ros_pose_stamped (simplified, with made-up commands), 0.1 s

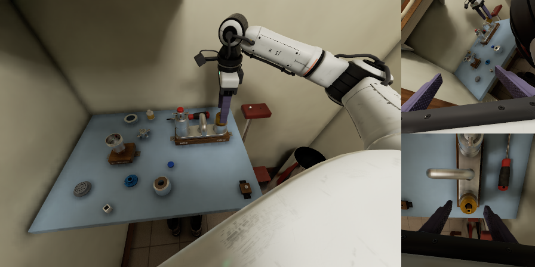R 478 -328 130, 0 0 -100, 86 -51 0, 76. L 205 315 331, 70 -60 -38, -68 -42 -60, 128. Base. Head -30 48. Camera 138 -39 497, 58 -33 -74, -50 -87 0
right_pose: {position: {x: 0.4783, y: -0.3281, z: 0.1303}, orientation: {x: 0.870, y: 0.493, z: 0.000, w: 0.001}}
right_gripper: {position: 0.0763}
left_pose: {position: {x: 0.2050, y: 0.3153, z: 0.3306}, orientation: {x: -0.632, y: 0.539, z: -0.556, w: 0.000}}
left_gripper: {position: 0.1280}
base: {forward: 0.0000, left: 0.0000, turn_left: 0.000}
head: {pan: -0.523, tilt: 0.836}

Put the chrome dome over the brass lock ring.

right_pose: {position: {x: 0.4781, y: -0.3188, z: 0.1461}, orientation: {x: 0.819, y: 0.573, z: 0.022, w: -0.011}}
base: {forward: 0.0002, left: 0.0000, turn_left: 0.000}
